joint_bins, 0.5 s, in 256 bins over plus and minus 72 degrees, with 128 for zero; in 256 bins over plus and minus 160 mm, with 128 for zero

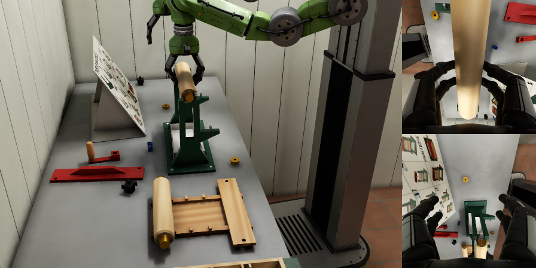R joints 12 -15 84 41 124 142 -60, 501 -284 295, 0 0 -100, -99 13 0, 112, tips 18 -64 147, 18 64 147, -18 64 147, -18 -64 147. L joints -25 -1 55 55 126 141 -36, 496 5 243, 0 0 -100, 99 -12 0, 43, tips 18 29 145, 18 -29 146, -18 -29 146, -18 29 146. Torso joints 838. Base. Camera 747 1269 763, -20 -85 -49, -97 24 -1

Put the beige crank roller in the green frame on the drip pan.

128 128 128 128 128 128 128 227 128 128 128 128 128 128 128 128 128 128 128 128 128 131 112 132 140 111 140 55 128 128 128 128 128 128 128 128 128 128 128 128 128 128 128 128
